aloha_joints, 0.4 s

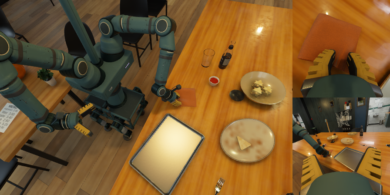R joints 80 8 9 141 75 82 14, 321 -374 335, 86 50 -7, 50 -86 0, 87. L joints 0 74 20 103 59 -67 142, 575 39 21, 55 33 -77, 51 -86 -1, 31. Torso joints 116. Camera 699 -503 941, -30 44 -85, 90 44 -9
[0.001, 1.298, 0.348, 1.797, 1.038, -1.162, 2.473, 0.36, 1.391, 0.140, 0.150, 2.458, 1.308, 1.426, 0.239, 1.00, 0.116]

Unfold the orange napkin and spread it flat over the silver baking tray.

[0.004, 1.296, 0.345, 1.804, 1.032, -1.162, 2.479, 0.15, 1.391, 0.140, 0.150, 2.457, 1.308, 1.425, 0.239, 1.00, 0.116]
